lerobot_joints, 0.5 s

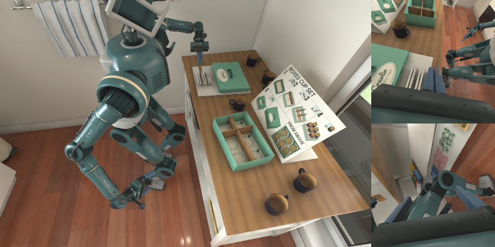R joints -47 22 20 79 -71 73 -46, 105 -315 608, 40 77 -50, -17 -47 -86, 110. L joints 107 121 -112 122 -55 75 -77, 259 359 941, 21 -71 -67, -96 -29 0, 2. Torso joints 365. Base. Camera 377 -660 1616, -13 61 -78, 98 20 0
{"right_j1.pos": -46.7, "right_j2.pos": 22.4, "right_j3.pos": 20.1, "right_j4.pos": 79.4, "right_j5.pos": -71.1, "right_j6.pos": 72.6, "right_j7.pos": -45.9, "right_grip.pos": 100, "left_j1.pos": 106.9, "left_j2.pos": 121.1, "left_j3.pos": -111.9, "left_j4.pos": 122.4, "left_j5.pos": -54.5, "left_j6.pos": 74.5, "left_j7.pos": -77.4, "left_grip.pos": 2, "t1.pos": 365.1, "forward.pos": 0.0, "left.pos": 0.0, "turn_left.pos": 0.0}

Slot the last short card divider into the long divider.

{"right_j1.pos": -46.7, "right_j2.pos": 22.4, "right_j3.pos": 20.1, "right_j4.pos": 79.5, "right_j5.pos": -71.1, "right_j6.pos": 72.5, "right_j7.pos": -45.8, "right_grip.pos": 100, "left_j1.pos": 106.9, "left_j2.pos": 121.0, "left_j3.pos": -112.0, "left_j4.pos": 122.3, "left_j5.pos": -54.5, "left_j6.pos": 74.5, "left_j7.pos": -77.4, "left_grip.pos": 0, "t1.pos": 365.1, "forward.pos": -2.3, "left.pos": 1.5, "turn_left.pos": -3.6}
